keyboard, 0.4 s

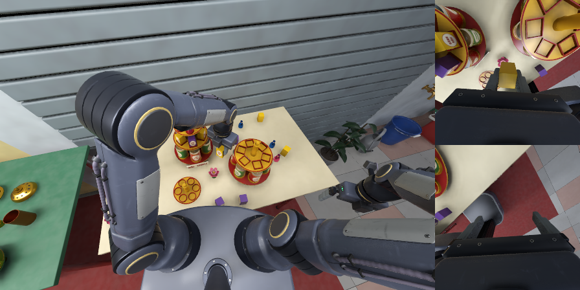R 438 575 134, 0 100 0, 95 0 -33, 110. L 17 565 356, 0 100 -1, 82 0 -57, 33. Base. Head 0 56. Camera 794, 0 83 56, 100 0 0

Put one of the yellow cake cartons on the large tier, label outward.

L> d87 f8 s11 e13 x3
